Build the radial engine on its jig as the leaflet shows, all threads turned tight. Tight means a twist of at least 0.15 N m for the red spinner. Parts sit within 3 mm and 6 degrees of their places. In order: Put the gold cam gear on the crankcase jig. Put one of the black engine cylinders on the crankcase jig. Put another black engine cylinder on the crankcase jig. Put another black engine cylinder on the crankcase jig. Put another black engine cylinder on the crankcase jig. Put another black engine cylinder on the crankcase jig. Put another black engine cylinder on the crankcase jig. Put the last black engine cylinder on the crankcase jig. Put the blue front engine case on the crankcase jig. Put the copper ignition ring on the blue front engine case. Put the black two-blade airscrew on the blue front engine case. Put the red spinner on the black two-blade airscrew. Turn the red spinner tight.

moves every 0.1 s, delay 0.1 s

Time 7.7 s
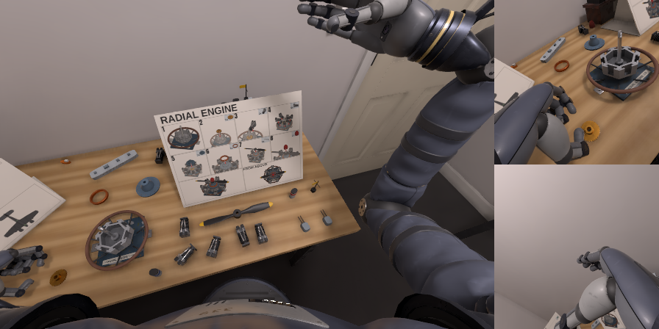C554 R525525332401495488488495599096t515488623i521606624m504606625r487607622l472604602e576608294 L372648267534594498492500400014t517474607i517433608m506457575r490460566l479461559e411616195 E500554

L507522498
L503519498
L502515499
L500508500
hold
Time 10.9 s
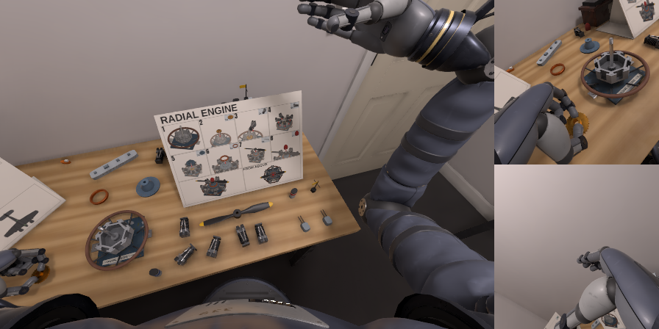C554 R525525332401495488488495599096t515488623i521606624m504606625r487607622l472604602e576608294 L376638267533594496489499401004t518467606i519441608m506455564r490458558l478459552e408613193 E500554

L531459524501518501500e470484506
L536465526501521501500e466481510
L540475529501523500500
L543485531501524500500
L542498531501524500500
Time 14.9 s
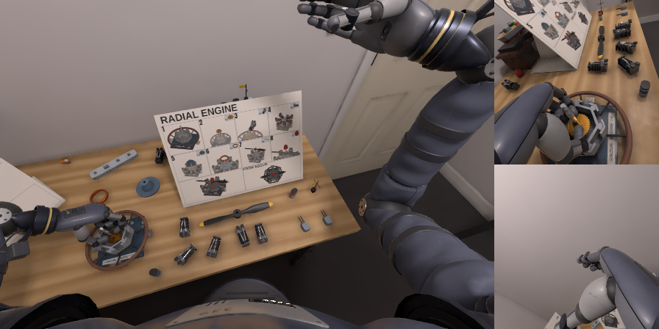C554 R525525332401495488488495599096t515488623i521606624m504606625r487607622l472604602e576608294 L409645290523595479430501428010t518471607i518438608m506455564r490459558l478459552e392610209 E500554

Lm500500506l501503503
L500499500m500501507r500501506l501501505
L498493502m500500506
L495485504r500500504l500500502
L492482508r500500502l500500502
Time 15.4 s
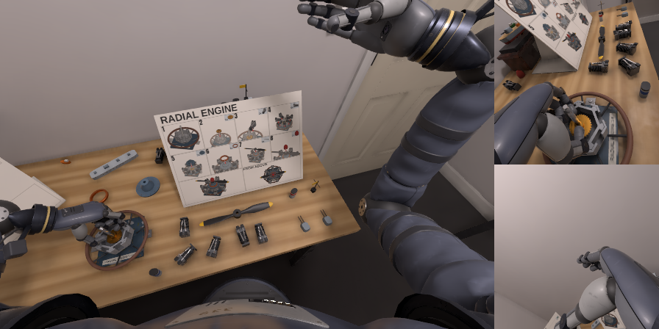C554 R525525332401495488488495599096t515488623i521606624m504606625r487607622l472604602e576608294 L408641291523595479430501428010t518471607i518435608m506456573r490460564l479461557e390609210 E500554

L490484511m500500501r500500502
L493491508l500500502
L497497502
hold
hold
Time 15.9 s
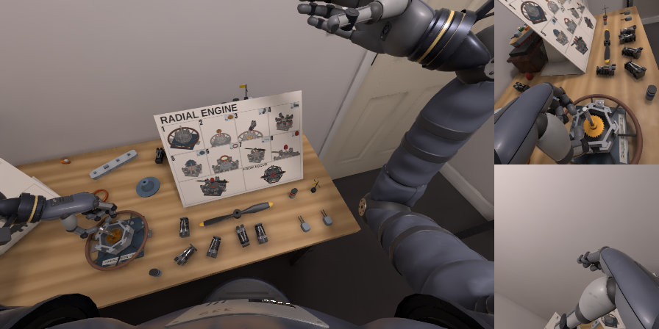C554 R525525332401495488488495599096t515488623i521606624m504606625r487607622l472604602e576608294 L405637294523595479430501428010t518471607i518435608m506457574r490460566l478461559e387607213 E500554

hold
Lt500503504i499496506m500500505
Lt500513513i498484514m499496521
Lt500525517i502470516m498475542
Lt499534512i505469510m499452544
Lt498528504i505479502m501443529
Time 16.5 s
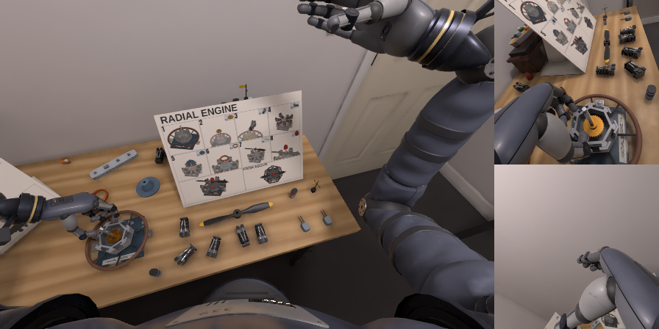C554 R525525332401495488488495599096t515488623i521606624m504606625r487607622l472604602e576608294 L405637294523595479430501428045t518489622i517412625m505446607r490460566l478461559e387607213 E500554

Li505491500m502463510
Lt498508499i503494499m501479501
hold
hold
L503498516502504501500t500491501i501504501m500505500
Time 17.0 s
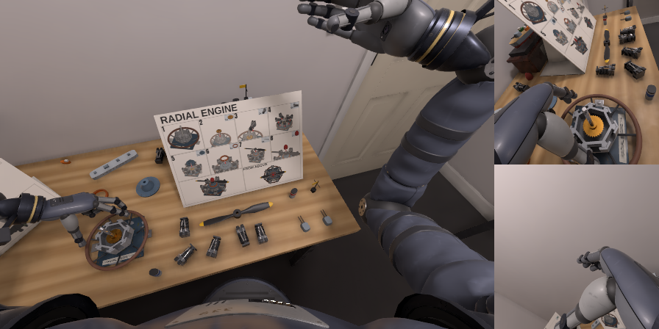C554 R525525332401495488488495599096t515488623i521606624m504606625r487607622l472604602e576608294 L405637294523595479430501428096t515512623i523394624m506394625r490460566l478461559e387607213 E500554

L505497533504508502500t500484501i500512501m500512500
L507495547506511503500t500484501i500512501
L509495554507514504500t500487500i500511500m500512500
L509495557508515504500t499487500i500511500m500512500e497498561
L509496558508515503500t499485500i500511500m500512500e505500562
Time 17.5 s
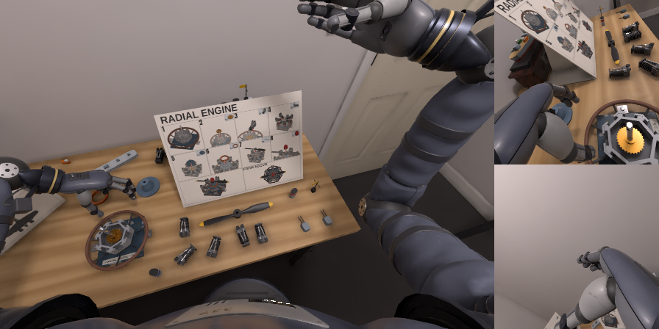C554 R525525332401495488489495599096t515488623i521606624m504606625r487607622l472604602e576608294 L408635316514598484417503444070t515494624i523409626m506408625r490460566l478461559e382605240 E500554

L510498558508515503500t500486500i500511500m500512500e512499562
L510501558508514504500t500490500i500511500m500512500
L510505558509514504500t500498500i500511500m500511500
L509507557509515504500t500499500i500506500m500505500
L509509556508515504500t500501500i500501500
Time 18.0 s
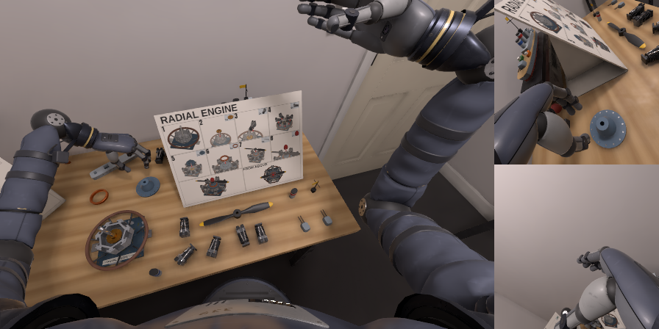C554 R525525332401495488489495599096t515488623i521606624m504606625r487607622l472604602e576608294 L412636348505600495405503469037t515479624i523427626m506427626r490460566l478461559e391602273 E500554

L509511553508514504500t501494499i500502499m500502499r500500499l501500499
L508514541506510503500t501500500i500502500m500501500r500500501l501500500
L505515526504507502500t500496499i500504499m500503499r500500499
L503511512t500502500i500499500m501500500r500500501l500500501
L501504503502501500500t499501500i501500500m501501500
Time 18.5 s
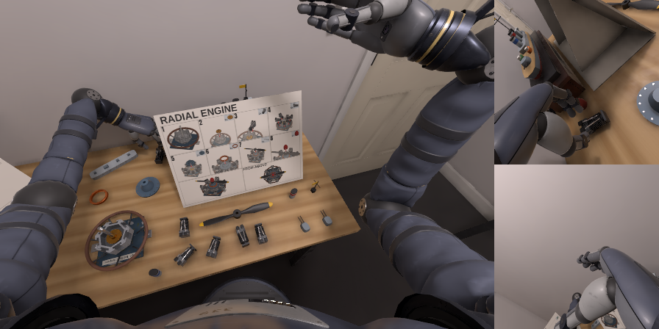C554 R525525332401495488489495599096t515488623i521606624m504606625r487607622l472604602e576608294 L415643370500600504401500489032t515476624i523430625m506429625r490460565l479461559e403594293 E500554

Li500499501
hold
L501501499
L502508495
L503514490
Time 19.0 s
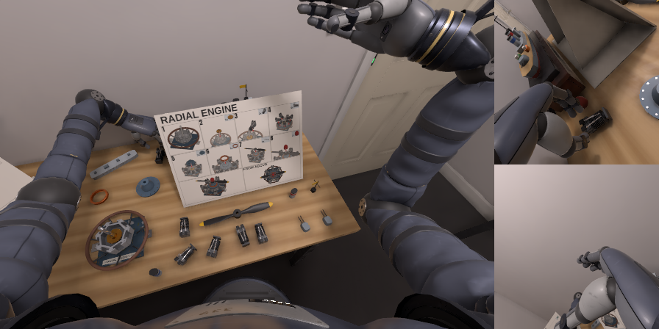C554 R525525332401495488488495599096t515488623i521606624m504606625r487607622l472604602e576608294 L416644371500600505401500489033t515477624i523429626m507429625r490460566l479461560e403596292 E500554

L503517489500501500500
L502517492
L502515496
L501512499
L500507500
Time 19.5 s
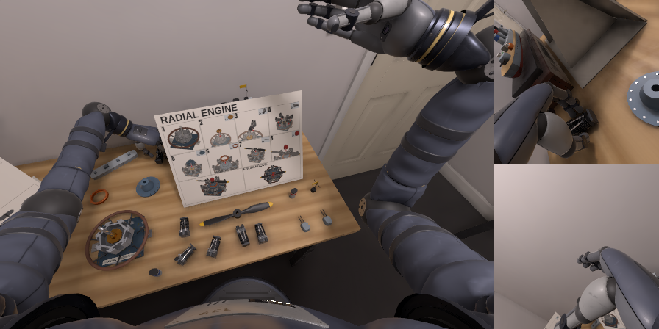C554 R525525332401495488488495599096t515488623i521606624m504606625r487607622l472604602e576608294 L417652367500600505400500490033t515477624i523429626m507429625r490460566l479461560e403600289 E500554

hold
hold
Lt500497500i500506499m500504500
Lt500491500i500507499m500505500
hold
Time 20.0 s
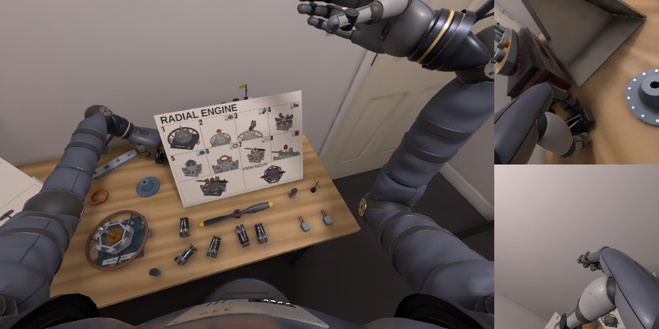C554 R525525332401495488488495599096t515488623i521606624m504606625r487607622l472604602e576608294 L417653367500600505400500490027t515475624i523433625m507432625r490460566l479461560e403600289 E500554

Lt500497500i500504500m500505500
Lt501495499m499504499
Lt502479493i499510497m499511496r500500497l500500498
Lt504464484i498516493m499516492
Lt505461481i497519492m499518491l501500497
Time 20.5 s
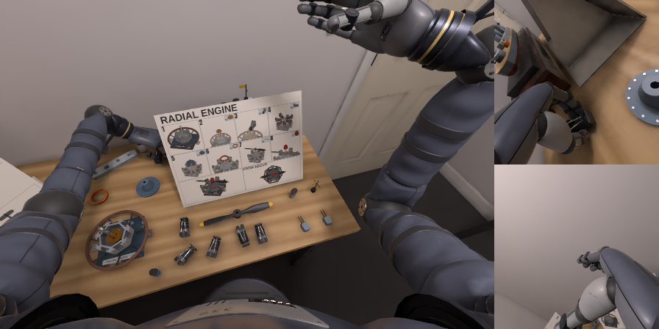C554 R525525332401495488488495599096t515488623i521606624m504606625r487607622l472604602e576608294 L417653367500600505400500490020t515470624i524436625m507435625r490460564l479461558e403600289 E500554

L501499500t505461482i497520493m499519491r500500497l501499497
L501496500i497520493
L500492500r500500497l500500498
L499486500t504464483i497519493m499518492r500500497l500500498
L500480500t504467485i498517494m499516493l500500498
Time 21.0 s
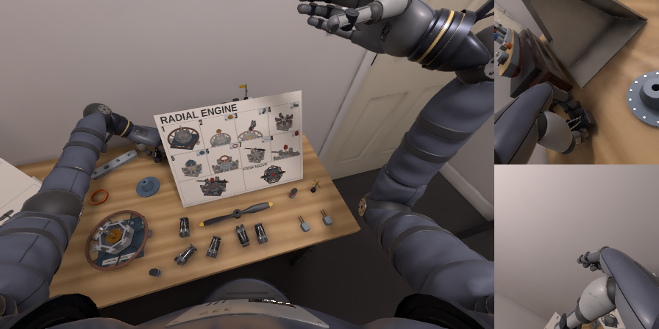C554 R525525332401495488488495599096t515488623i521606624m504606625r487607622l472604602e576608294 L417650367500600505400500490020t515470624i524436625m507436625r491460560l479460554e402599288 E500554

L500478500t503469487i498515495m498515494r499499497l500499498
L500480500t503471488i498514495m498514494l500499498
L500488500t503473490i497513496m498513495
L500496500t503474490i498513496r500499498
Lt503475491m500512495l500499499
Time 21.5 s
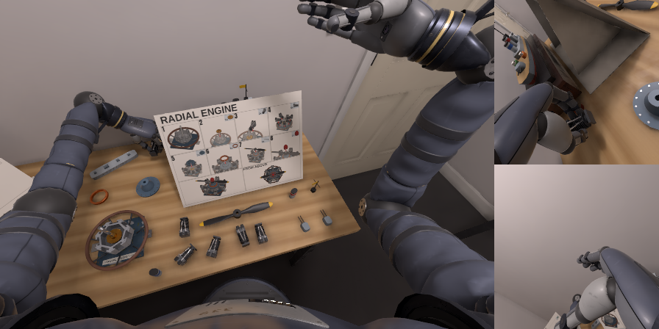C554 R525525332401495488488495599096t515488623i521606624m504606625r487607622l472604602e576608294 L417642367500600506400500490020t515471624i523436625m506435625r490459557l478459552e401598288 E500554

Lr500499499
L500499497
L498495487500499500500
L495491474499498500500
L492488461499497500500t502473490r500499499
